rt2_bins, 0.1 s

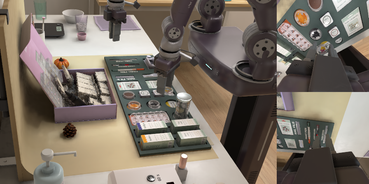R 417 -270 130, 0 0 -100, 30 -95 0, 20. L 302 62 79, -3 -6 -100, -73 -68 6, 41. Base. Camera 694 1006 674, -26 -81 -52, -96 25 9

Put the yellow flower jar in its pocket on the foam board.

0 128 128 128 128 128 128 199 123 129 121 128 129 128 152 128 128 128
